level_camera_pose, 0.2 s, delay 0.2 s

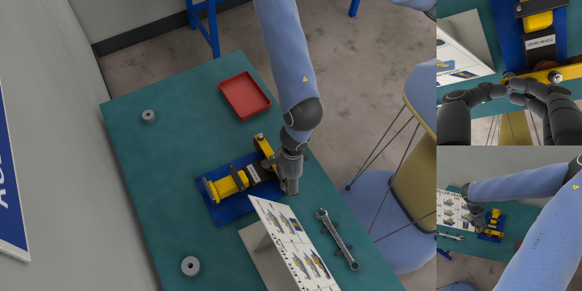R 129 1063 491, 0 100 0, -14 0 99, 3, tips 0 -16 158, 15 9 160, -15 11 160. Base. Camera 1182, -7 86 51, 100 8 0
R532766373500600500486500599003t500500500i500500500m500500500 B500500500

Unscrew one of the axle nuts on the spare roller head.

R533766373500600500421500561000t500506497i500495498m500494497
